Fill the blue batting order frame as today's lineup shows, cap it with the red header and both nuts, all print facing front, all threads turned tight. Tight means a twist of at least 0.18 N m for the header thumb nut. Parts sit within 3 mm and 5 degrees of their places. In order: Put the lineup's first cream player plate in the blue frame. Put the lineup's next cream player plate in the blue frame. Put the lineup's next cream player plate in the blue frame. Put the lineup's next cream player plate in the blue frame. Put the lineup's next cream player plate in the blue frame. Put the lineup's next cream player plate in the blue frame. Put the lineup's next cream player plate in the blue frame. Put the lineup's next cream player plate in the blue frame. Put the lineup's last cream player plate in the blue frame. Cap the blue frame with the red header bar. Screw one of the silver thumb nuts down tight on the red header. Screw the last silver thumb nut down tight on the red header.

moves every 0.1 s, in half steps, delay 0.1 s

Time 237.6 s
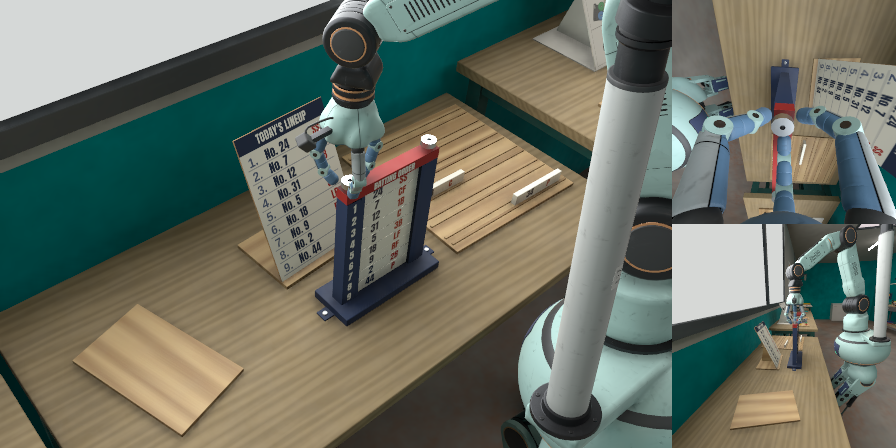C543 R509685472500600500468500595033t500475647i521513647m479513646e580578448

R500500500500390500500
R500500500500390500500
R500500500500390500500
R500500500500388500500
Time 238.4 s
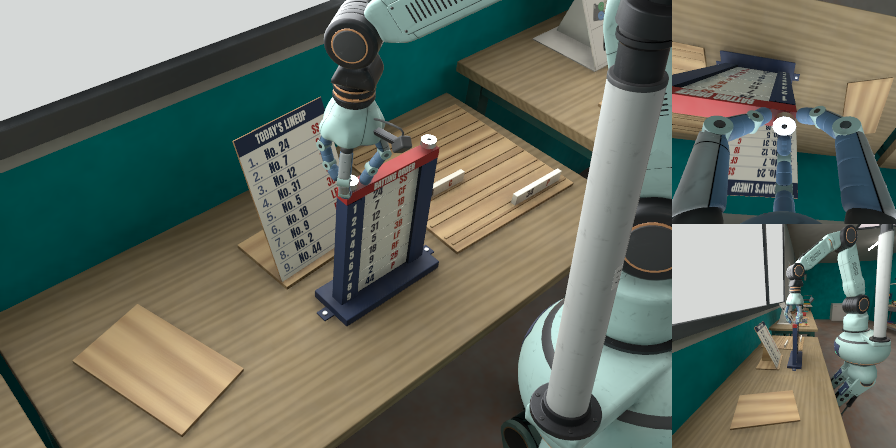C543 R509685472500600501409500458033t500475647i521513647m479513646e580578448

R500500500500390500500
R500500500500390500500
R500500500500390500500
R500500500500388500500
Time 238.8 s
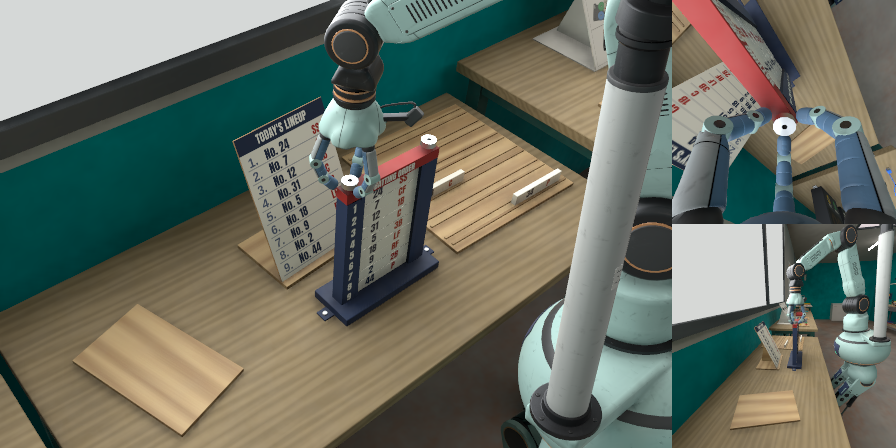C543 R509685472500600501469501405033t500475647i521513647m479513646e580578448

R500500500498388501500
R500500500498390501500t500505500i496497500m504498500
R501500502500392500500
R500500500501398502500t500505500i496497500m504497500
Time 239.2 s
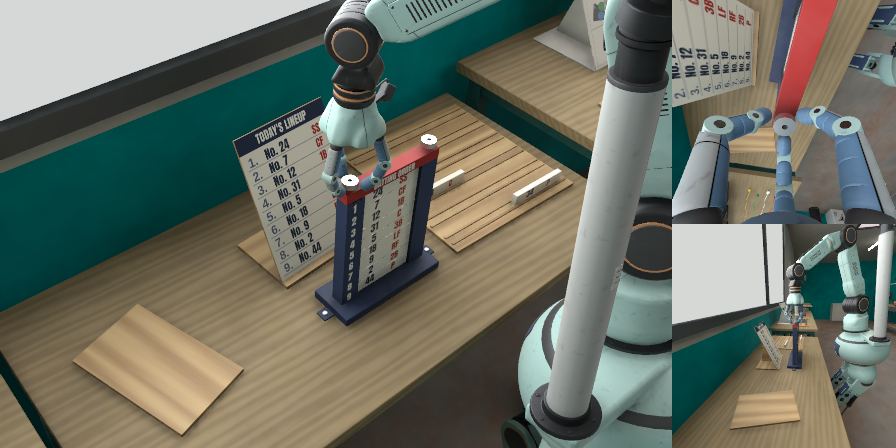C543 R509685472500600500550500413032t500476647i521512647m479512646e580578448

R500500500501436502500t500502499i497498499m502499499
R500500500500476500500t500504498i494496497m505497498
Rt500507497i490494495m508495496
Rt500505498i493496496m506496497
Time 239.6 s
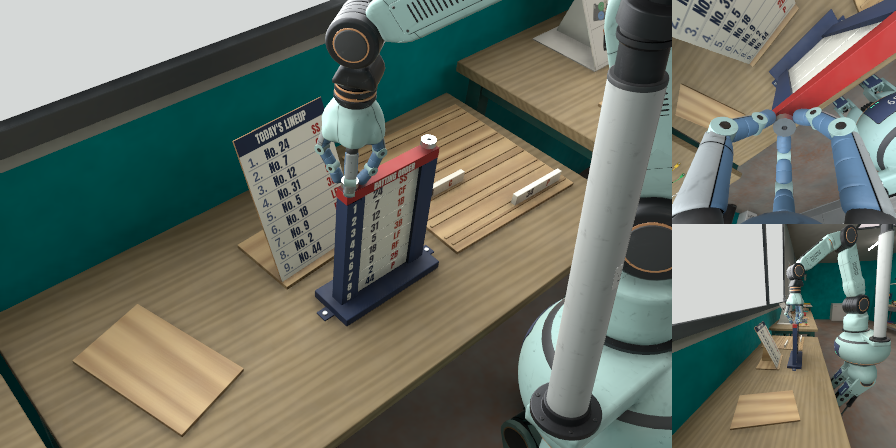C543 R509685472500600500585500447024t500481646i517510647m483510646e580578448

R500500500500508500500t500505498i493496497m506496497
R500500500500546500500
R500500500500588500500
R500500500500608500500
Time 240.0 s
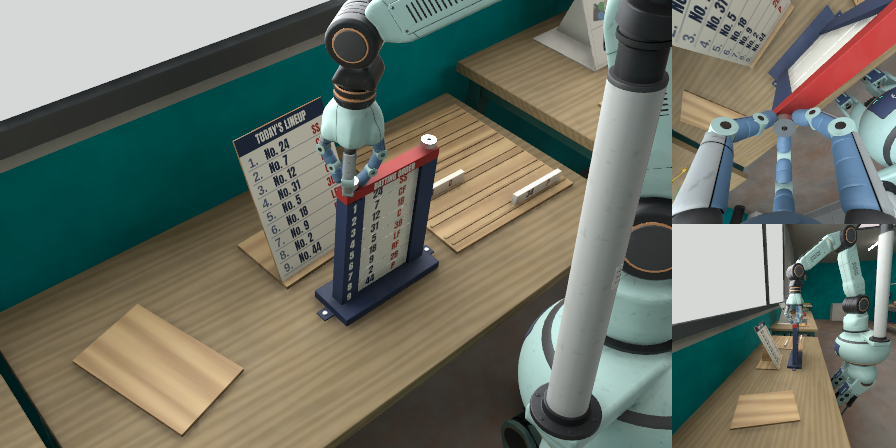C543 R509685472500600500577500436022t500482646i517509646m484510646e580578448

R498498501502612499500t500505498i491496496m507496497
R498498501501610498500t500506497i490496495m508495496
R498500501500610500500t500507497i489495495m509494496
R498500501500610500500m508494496
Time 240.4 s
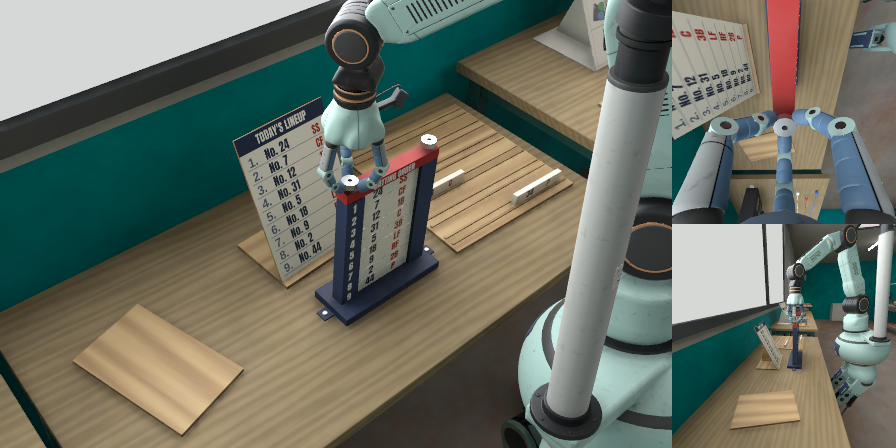C543 R509685472500600501506501400021t500482646i517509646m484510646e580578448

R500498500500610500500i488495495
R498498501500610500500i488496495
R498500501500612500500
R498500501500610500500
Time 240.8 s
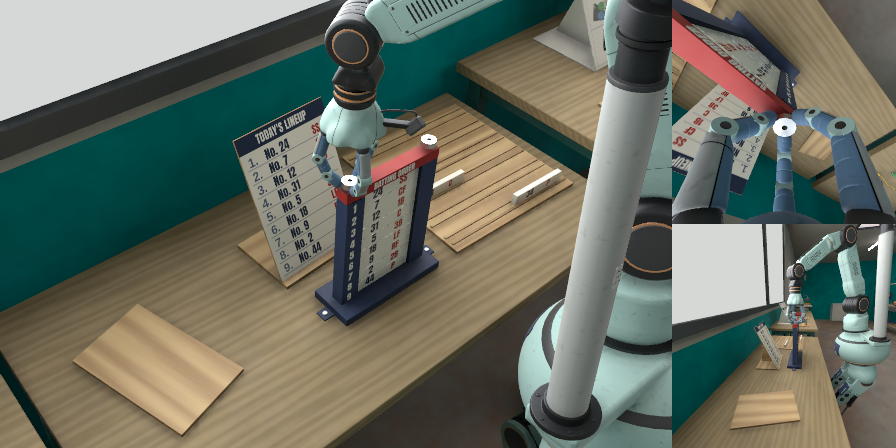C543 R509685472500600501430500429021t500482646i517509646m485510645e580578448

R498498501500610500500
R498498501500610500500
R498498501500610500500
R498498501500610500500
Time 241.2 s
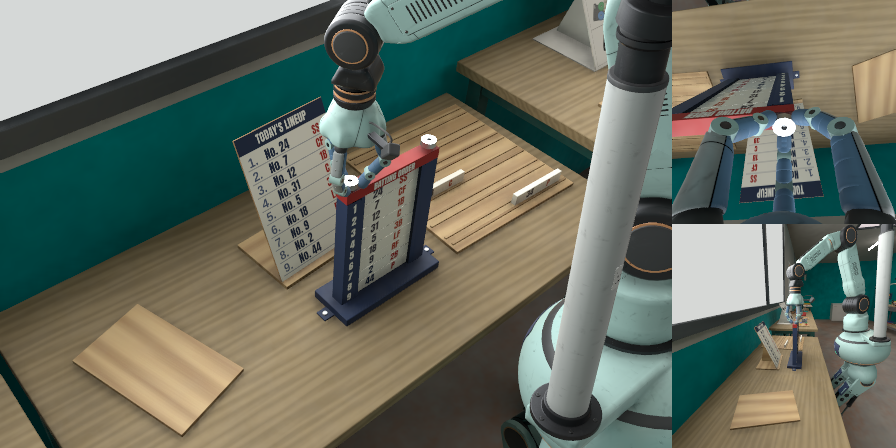C543 R509685472500600500400500504021t500482646i517509646m484509645e580578448

R498498501500610500500
R498498501500610500500
R499498502500612500500
R499498502500610500500
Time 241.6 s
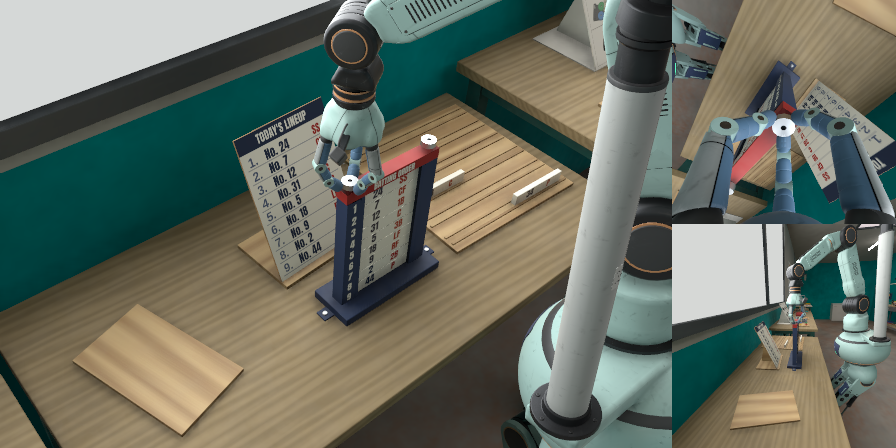C543 R509685472500600500435500576021t500481646i516509646m484509646e580578448

R498498501500610500500
R500498500500612500500i490498496
R501498502500612500500
R501498502500610500500
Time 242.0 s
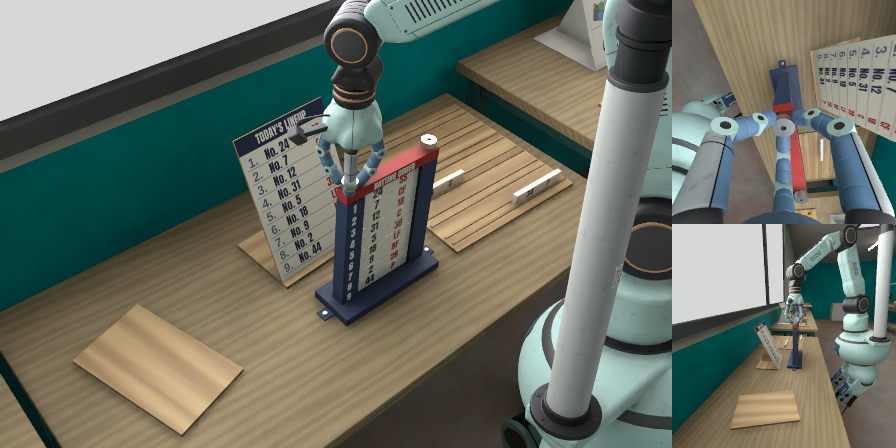C543 R509685472500600500513500599021t500481646i516509646m483509646e580578448

R500498500500612500500
R500498500499612498500
R500498500499612498500t500506498i493497497m507496497
R500498500502610499500t500502499i497499499m502498499
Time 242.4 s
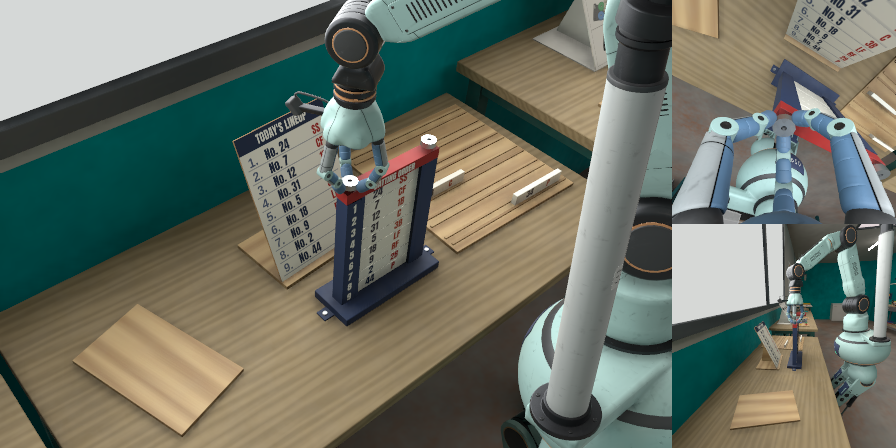C543 R509685472500600499582501557021t500482646i516510646m483509646e580578448

R500498500502604499500t500498500i501500500m499500500
R500500500500564500500t500496500i503501500m497501500
R500500500500522500500t500496500i503502500m497501500
R500500500500504500500
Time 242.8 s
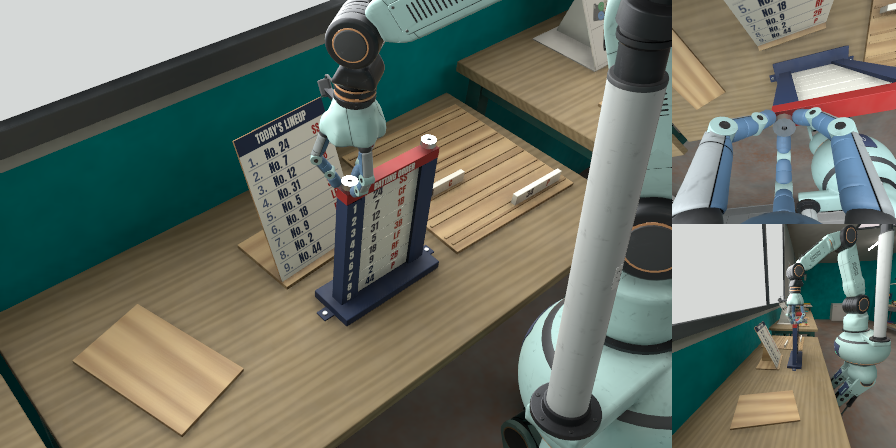C543 R509685472499600500600501492025t500480646i518510647m482510646e580578448

hold
R500500500500492500500t500499500i501501500m499501500
R500500500500454500500t500499500i501501500
R500500500500412500500m499501500
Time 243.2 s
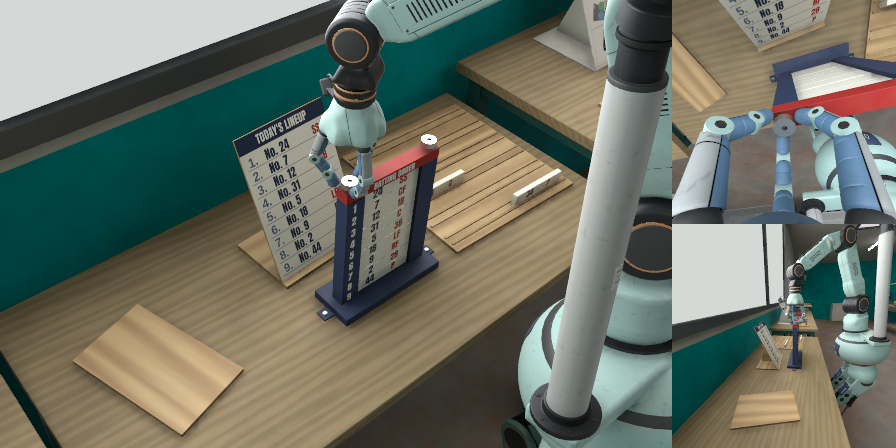C543 R509685472499600500600501493030t500477646i520512647m480511646e580578448

R500502500500392500500t500499500i501500500
R500502500500390500500
R500500500500388500500m500501500
R500500500500390500500
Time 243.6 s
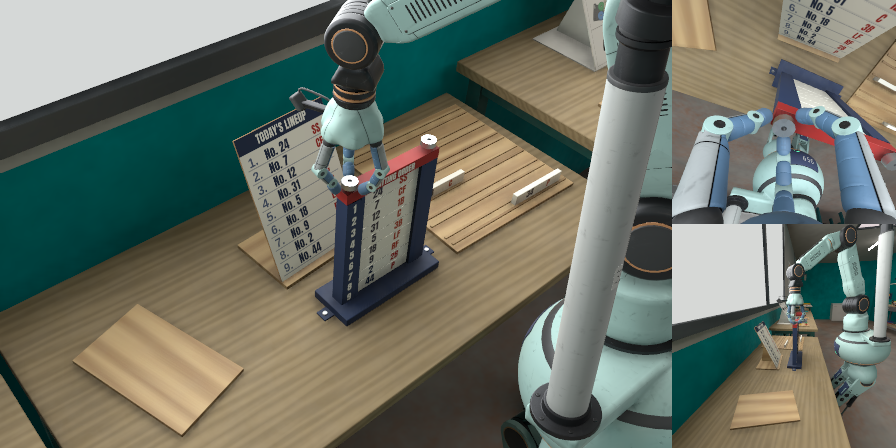C543 R509685472500600500579500561032t500476646i521512647m479512646e580578448

R500500500498388501500
R500500500498388501500
R500500500500390500500
R500500500500390500500
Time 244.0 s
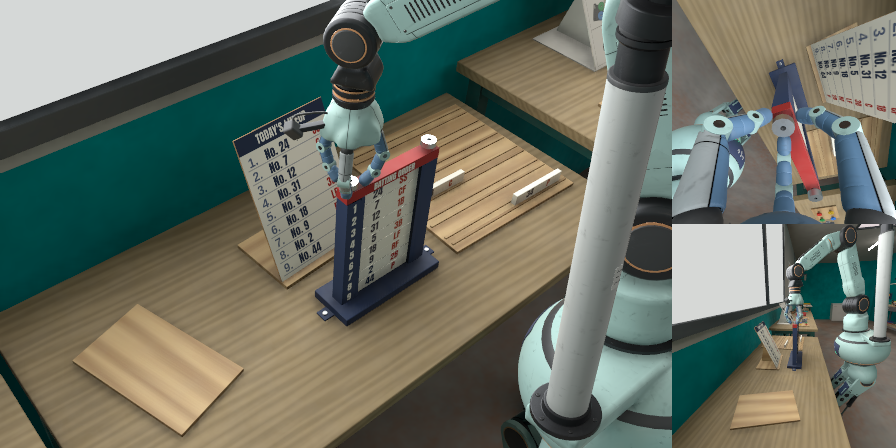C543 R509685472500600499508501600032t500476646i521512647m479512646e580578448

R500500500500388500500
R500500500498390501500
R500500500498390501500
R500500500500390500500
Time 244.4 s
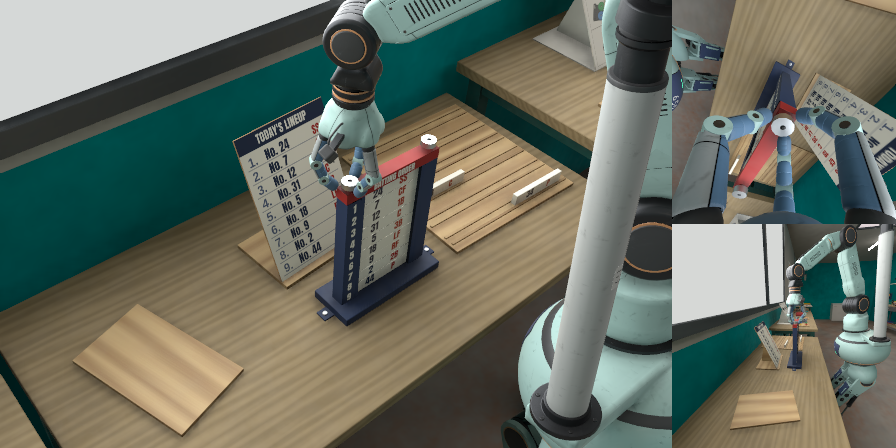C543 R509685472501600500431501573032t500476646i521512647m479512646e580578448

R500500500501390502500
R500500500500390500500
R500500500500388500500
R500500500500392500500
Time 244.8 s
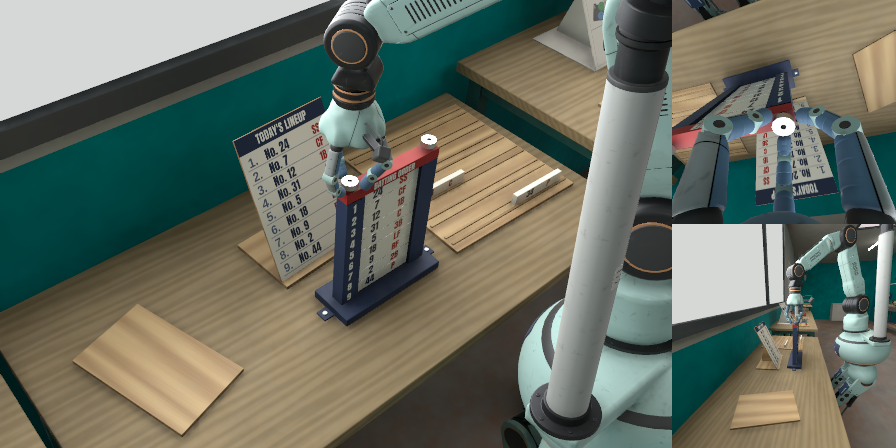C543 R509685472500600500400500498032t500476646i521512647m479512646e580578448

R500500500500392500500
R500500500500388500500
R500500500498388501500
R500500500498390501500
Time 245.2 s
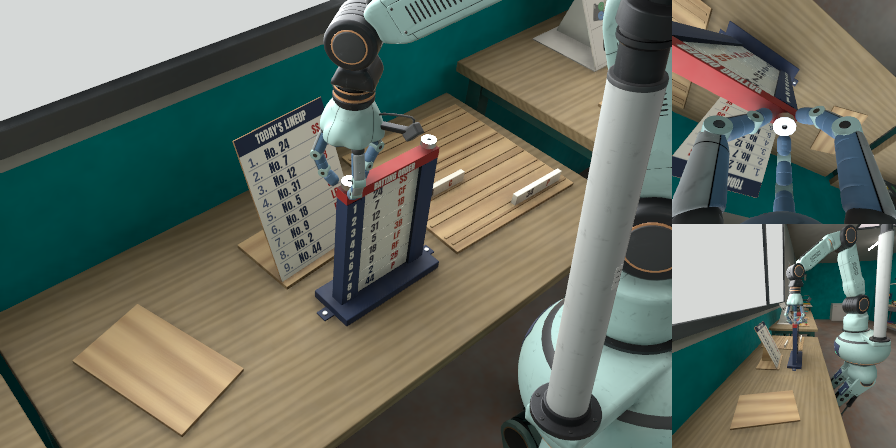C543 R509685472500600501434501425032t500476646i521512647m479512646e580578448

R500500500500388500500
R500500500501388502500
R500500500501390502500
R500500500500388500500t500504500i496497500m504498500
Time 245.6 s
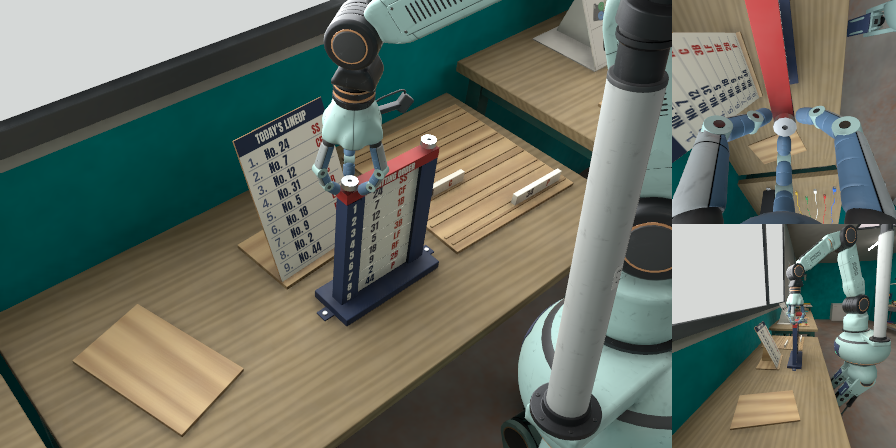C543 R509685472500600500510500401032t500476646i521512647m479512646e580578448

R500500500500388500500
R500500500500396500500i495497500m504498500
R500500500500434500500t500504500m504497500
Rt500505498i492496496m507496497
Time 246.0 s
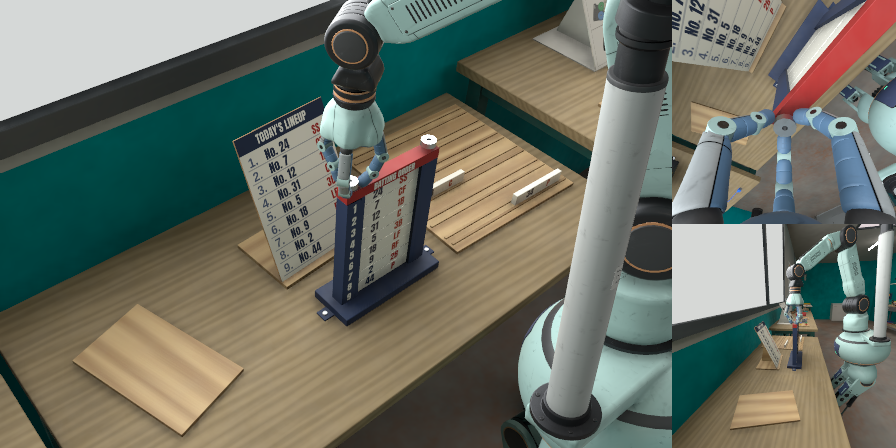C543 R509685472500600500579500439025t500480646i518510647m482511646e580578448

Rt500512494i483490490m516491491
Rt500517491i477486485m522488486
R500498500500508500500m522488486
R500498500500542500500t500517491i476486484m523487485
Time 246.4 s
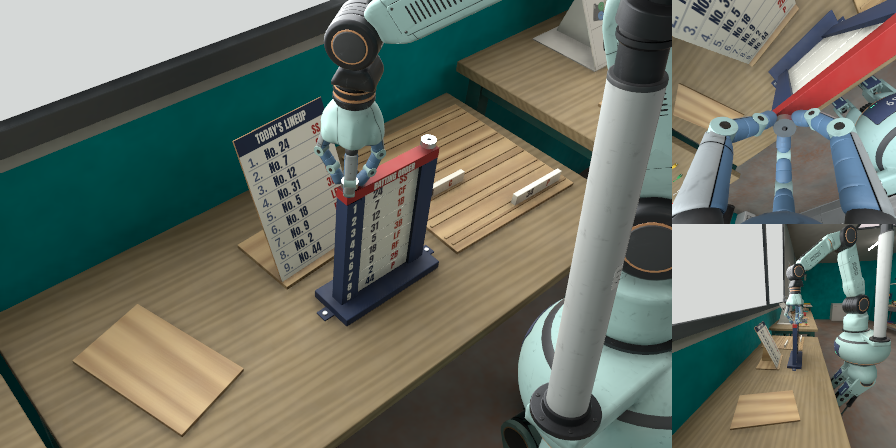C543 R509685472500600500585500448020t500482645i516509646m484509646e580578448

R500498500500578500500m523487485
R500498500500596500500t500518490i474486483m524487484
R500498500500602500500t500519489i473485481m525486483
R500498500500602500500
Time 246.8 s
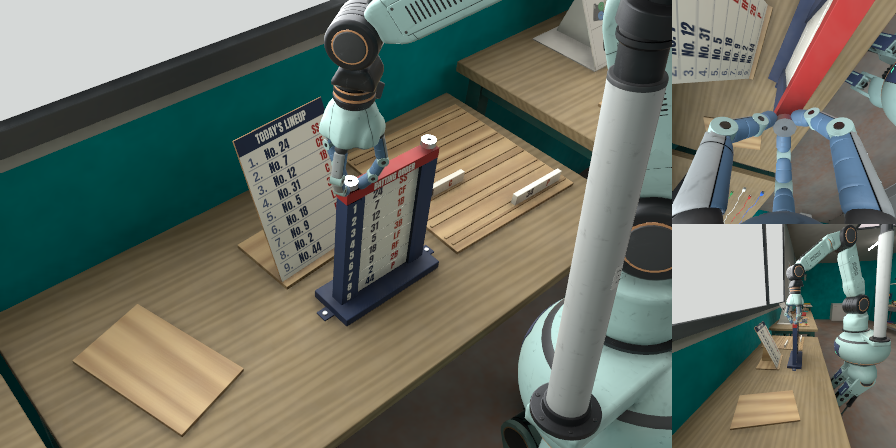C543 R509685472500600500551500414019t500482645i516509646m485508645e580578448

R500498500500600500500m525487483
R500498500502600499500
R500496500502600499500
R500496500500600500500
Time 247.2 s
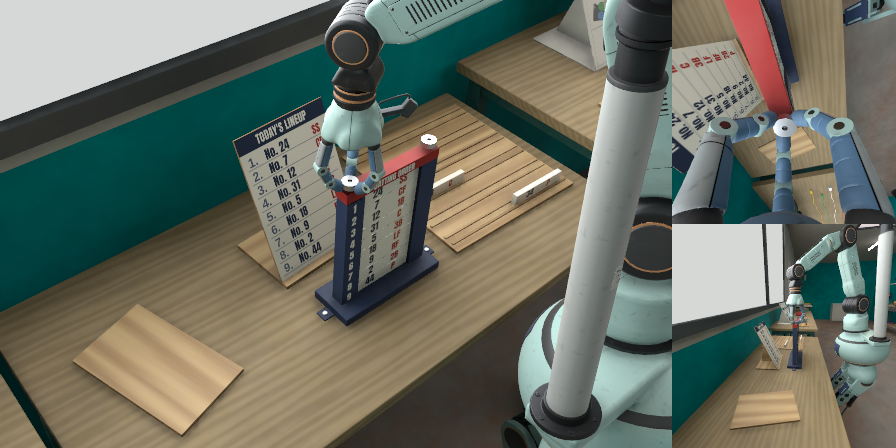C543 R509685472500600501478501402019t500483645i516509646m485508645e580578448

R498498501500600500500
R498498501500600500500
R498496499500602500500
R498496501500602500500
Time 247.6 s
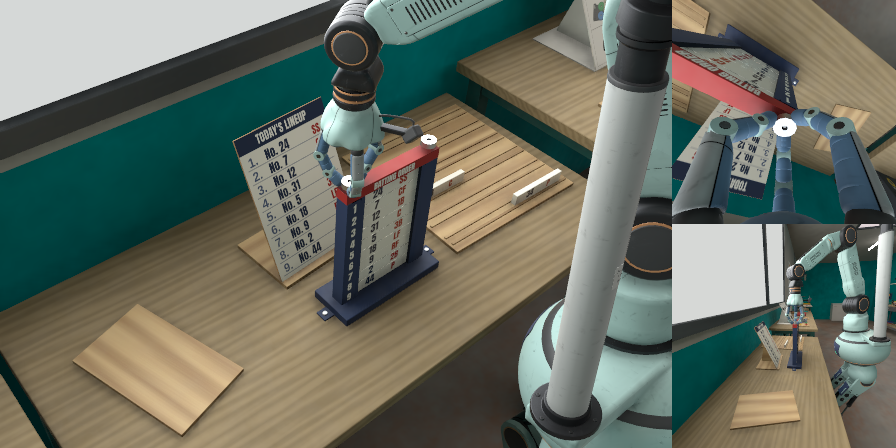C543 R509685472500600501418501443019t500482645i516508646m485508645e580578448

R498498501500596500500
R498496499500580500500
R498496501500566500500
R498496501500560500500
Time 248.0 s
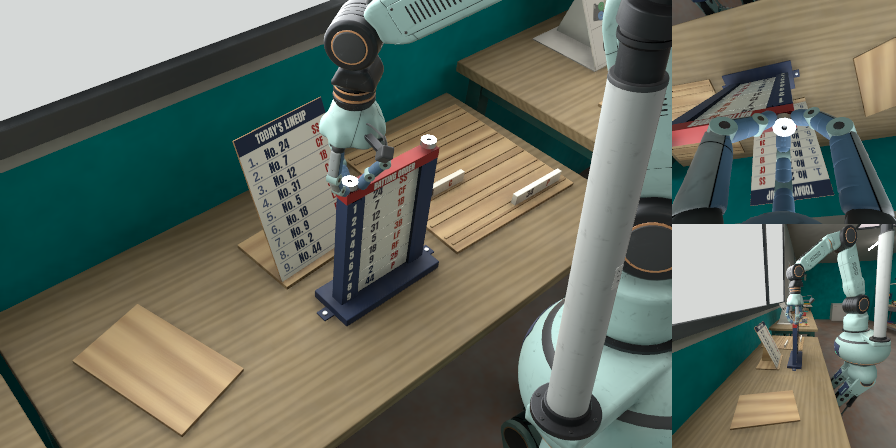C543 R509685472500600500400500510019t500482645i516508646m485508645e580578448

R498496499500556500500
R498496501500554500500t500520489i472486481m525489483
R498496501500556500500
R498496501500556500500
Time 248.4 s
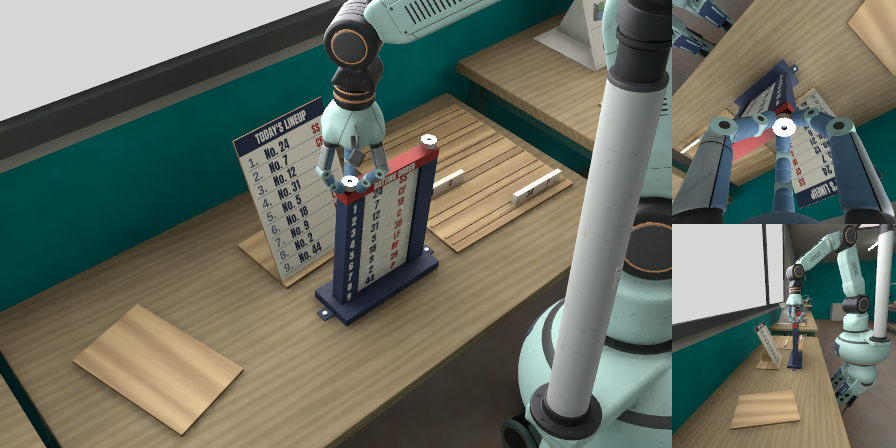C543 R509685472500600500414501551019t500482645i516508646m485507645e580578448

R498496501502556499500
R496496501502556499500
R496496501500556500500
R496496501500556500500
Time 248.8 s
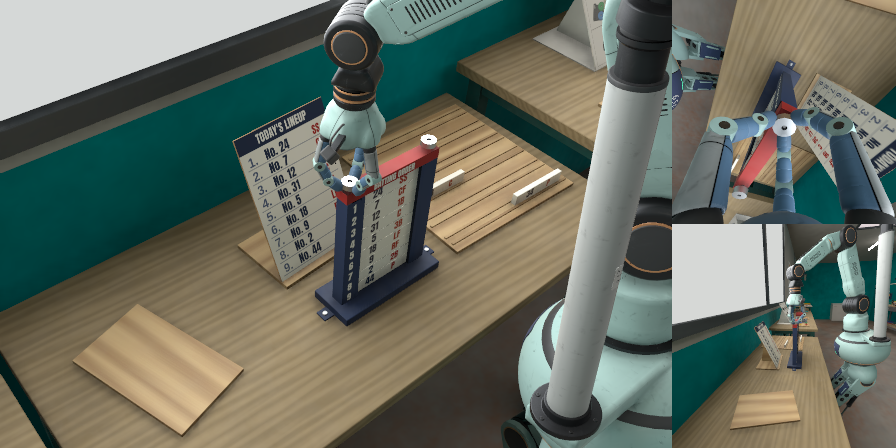C543 R509685472501600500443500582019t500482645i516507646m485509645e580578448

R498496501500556500500i471489481m524486483
R498496501500556500500i471491482m523484483
R499496502500556500500
R499496502500556500500i471492482m523483483
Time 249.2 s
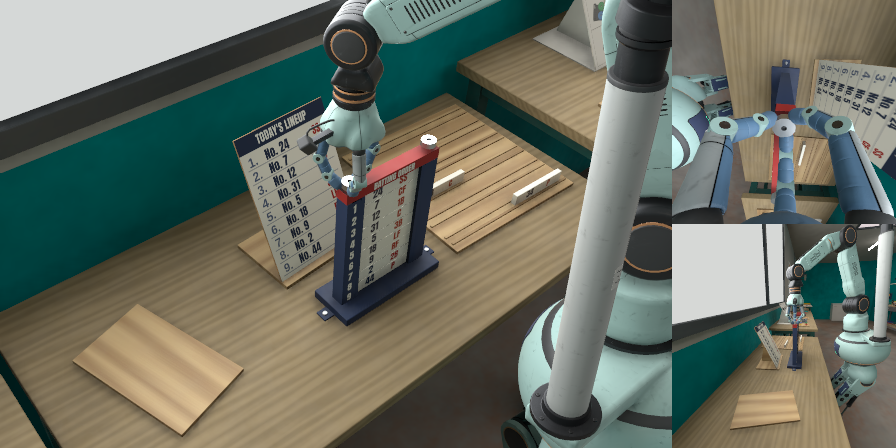C543 R509685472501600499481501598019t500483645i516505645m486511645e580578448

R498496501502556499500
R498496501502556499500i470493482m523482483
R499496502500556500500
R499496502500558500500
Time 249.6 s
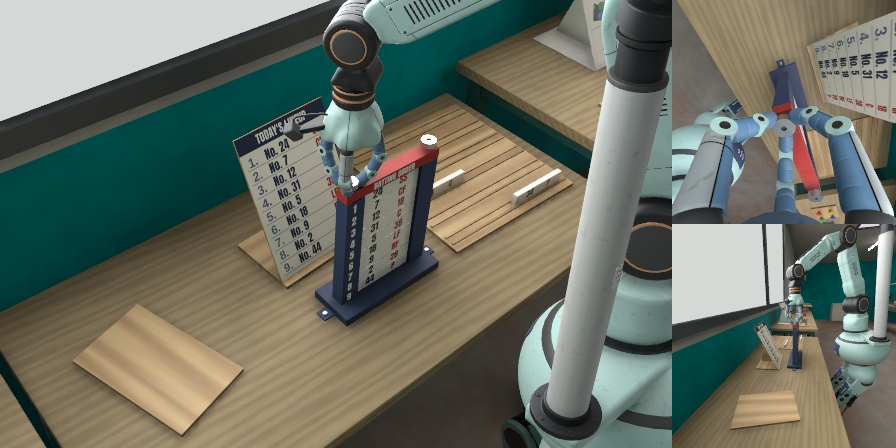C543 R509685472501600500523500597019t500483645i516505645m486511645e579578448

R501496502500558500500t501519490i470494482m523481482
R500496500500556500500
R500496500500556500500
R501496502502556499500t501518490i469496482m522479482
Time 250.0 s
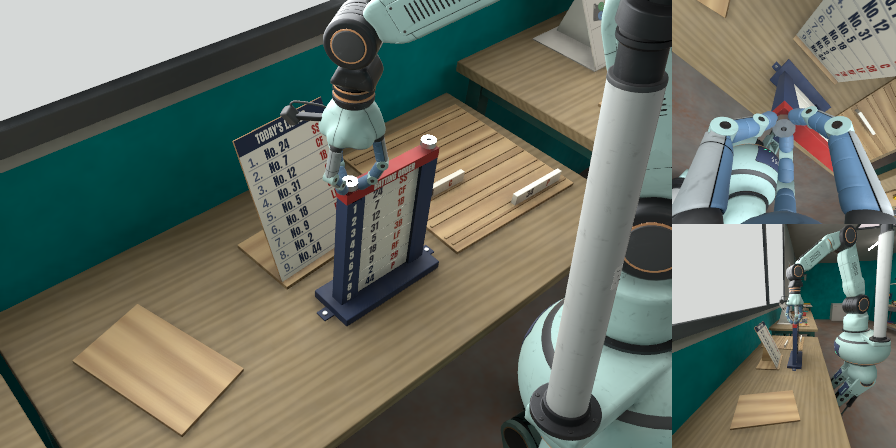C543 R509685472500600499561501579018t500483645i516505645m486512646e580578448

R501496502502554499500t501518490m521477481
R500496500500542500500t501518490i468498482m521476481
R500496500500528500500t501518490m520475481
R500496500500522500500t501518490i467499481
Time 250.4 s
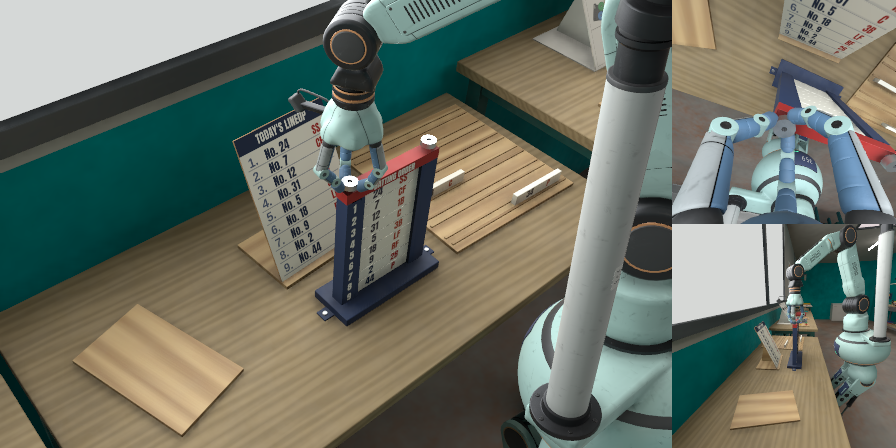C543 R509685472500600499586500552018t500484644i516504645m487513646e580578448

R502496499500520500500t501518490i467500481m519474481
R502496499500520500500
R500500500500494500500t501518490i467501481m519472481
hold
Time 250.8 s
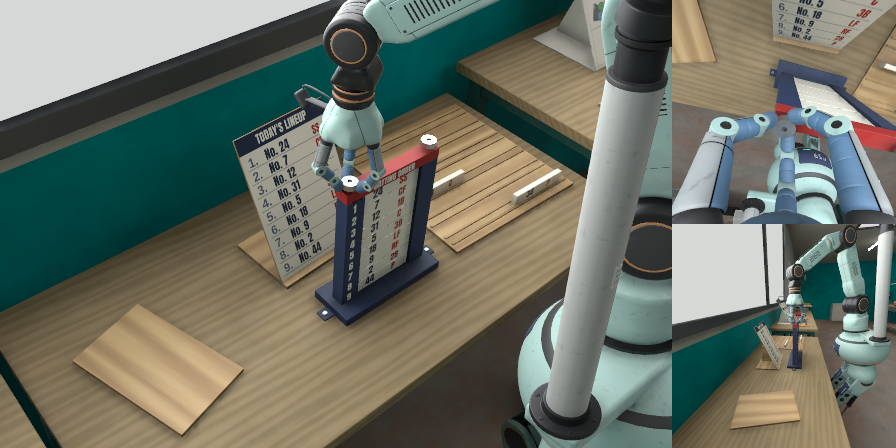C543 R509685472500600499592500539018t500484644i516504645m487513646e580578448

Rt501517491i467502482m519471481
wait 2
Rt501511495i478500490m516483489
Rt500502499i496500499m502497499
Rt500498500i501501500m499501500
Rt500496500i503502500m496501500
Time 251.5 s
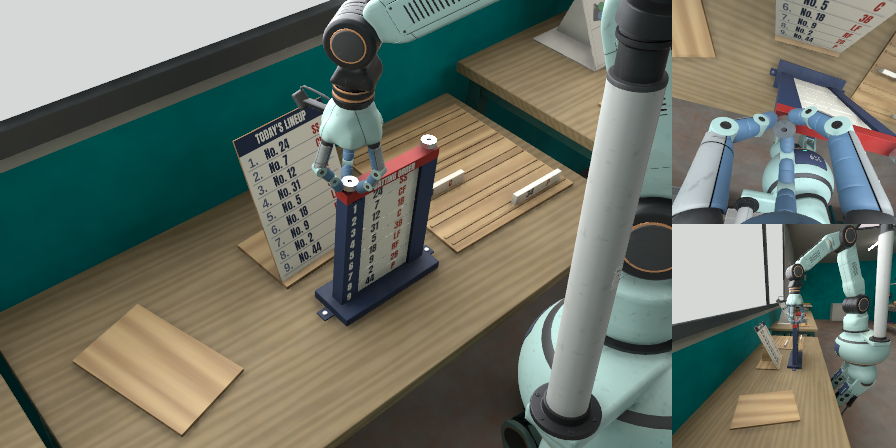C543 R509685472500600499589500545020t500483645i517505646m485514646e579578448

R500500500500502500500t500492500i507506500m492502500
Rt500489501i509509500m490501500
Rt500492501i507509500
Ri503505501m496500501
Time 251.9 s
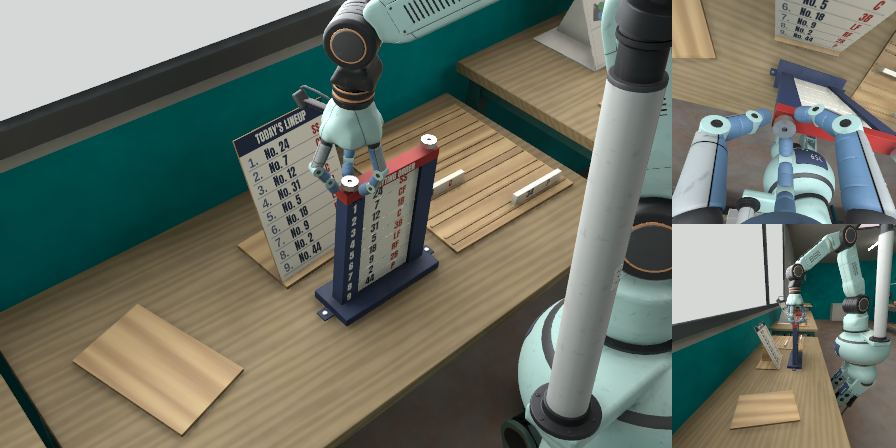C543 R509685472500600499590500544037t500474645i523511646m477515646e580578448

R500496500t500499501
R500486500m500499500
R503472497
R507450496
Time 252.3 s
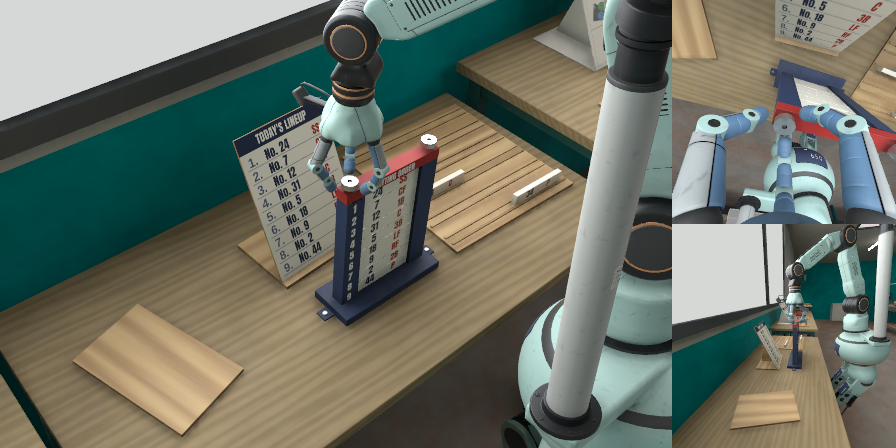C543 R509683472500600499590500544042t500471646i525514647m475515647e580578448

R518436489
R539436477
R556446468
R559458465
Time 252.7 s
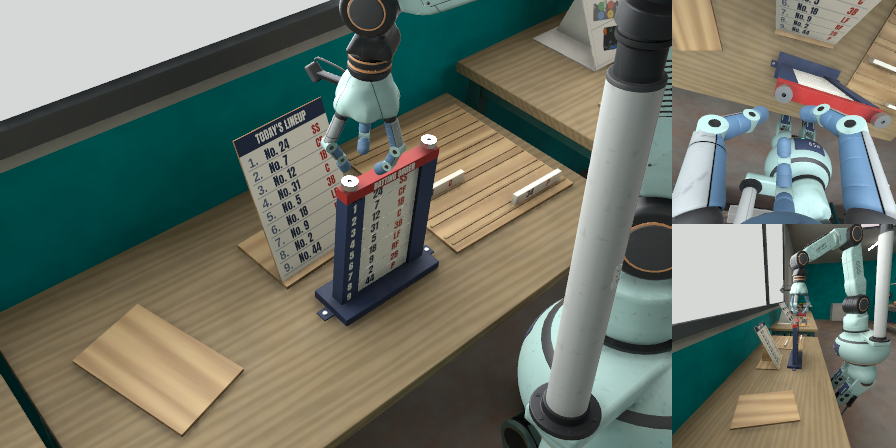C543 R515670468500600500590501544041t500471646i525514647m475515646e590575445

R552470469
R535482478
R520490488
R507496496
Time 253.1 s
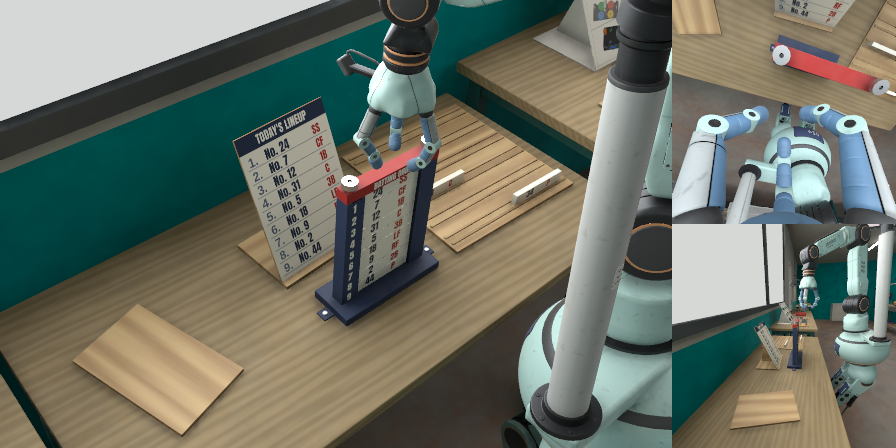C543 R525664463500600500590501544041t500471646i525514647m475515646e603572440

hold
R500500500
hold
hold
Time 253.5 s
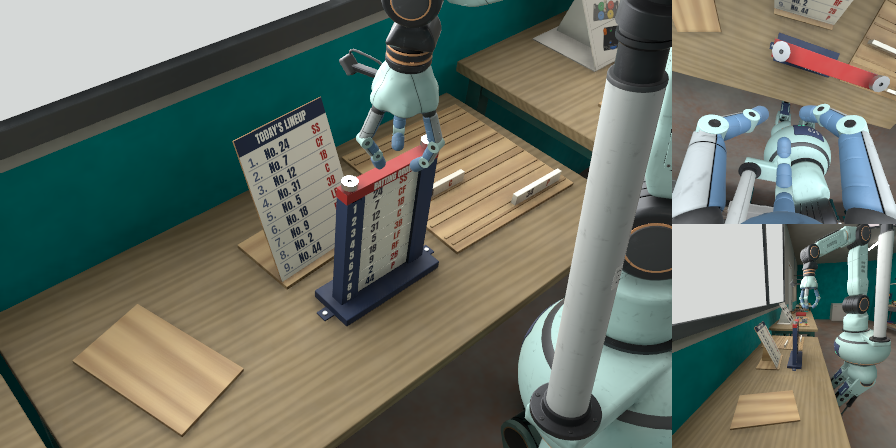C543 R525664462500600499590500544041t500471646i525514647m475515646e604572440

hold
hold
hold
hold
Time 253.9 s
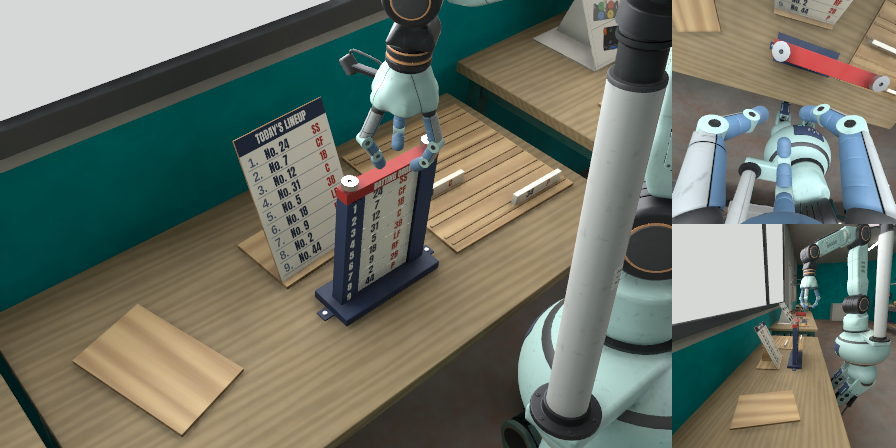C543 R525664462500600499590500544041t500471646i525514647m475515646e604572440

done
